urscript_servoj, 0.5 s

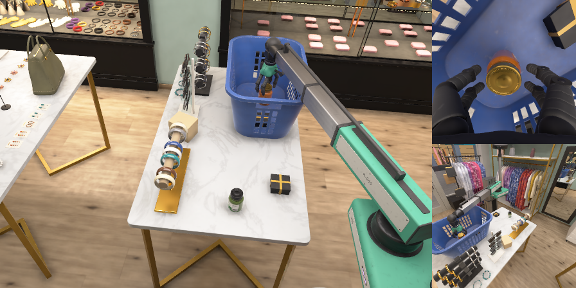R joints 68 233 268 0 -90 -121, 416 -910 99, 0 0 -100, 60 80 0, 78, tips 19 -47 146, 18 47 147, -18 47 147, -18 -47 146. Torso joints 755. Camera 560 616 1135, 5 -72 -69, -99 -10 3
servoj([1.1882, 0.233, 0.268, 0.0005, -1.5701, -2.1184])
rq_move(98)
set_thumb([0.019, -0.047, 0.146])
set_index([0.018, 0.047, 0.147])
set_middle([-0.018, 0.047, 0.147])
set_ring([-0.018, -0.047, 0.146])
set_torso([0.755])

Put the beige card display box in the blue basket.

rq_move(97)
set_index([0.018, 0.048, 0.147])
set_torso([0.814])
